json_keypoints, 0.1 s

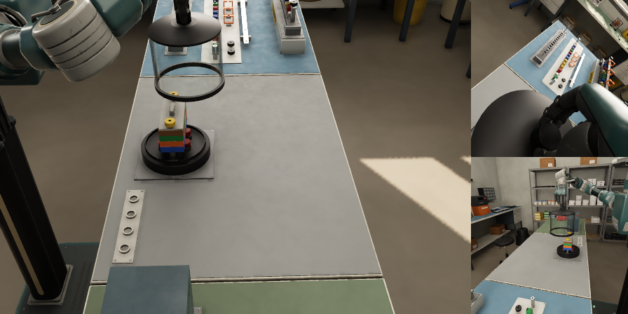R 435 15 368, 1 0 -100, -11 99 0, 25, tips 14 26 124, 24 65 126, 6 67 125, -10 41 56, -22 41 51. Base. Camera 537 -1034 832, 1 76 -65, 100 -2 0
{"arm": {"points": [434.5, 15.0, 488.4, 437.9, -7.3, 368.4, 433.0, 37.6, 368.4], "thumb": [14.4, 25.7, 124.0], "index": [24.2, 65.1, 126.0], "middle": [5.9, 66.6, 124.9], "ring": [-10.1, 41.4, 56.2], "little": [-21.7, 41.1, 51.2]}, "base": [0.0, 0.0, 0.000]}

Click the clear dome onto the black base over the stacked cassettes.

{"arm": {"points": [404.4, -24.3, 479.2, 406.8, -39.5, 359.2, 401.9, -9.3, 359.2], "thumb": [18.0, 52.3, 114.4], "index": [21.4, 48.4, 120.5], "middle": [5.7, 53.7, 119.8], "ring": [-10.0, 42.9, 55.6], "little": [-21.5, 41.7, 51.3]}, "base": [0.1, 0.2, 0.000]}
